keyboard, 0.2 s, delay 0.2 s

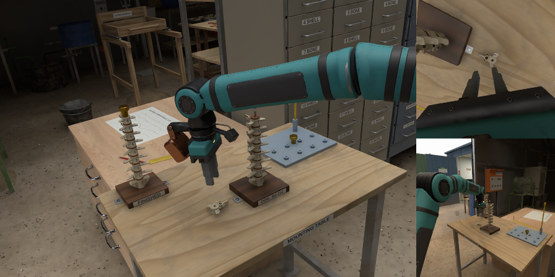R -42 506 816, 7 100 -2, -34 0 -94, 29. Camera 605, -4 43 90, 99 10 0

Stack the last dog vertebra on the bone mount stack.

> a3 f11 s2 e1
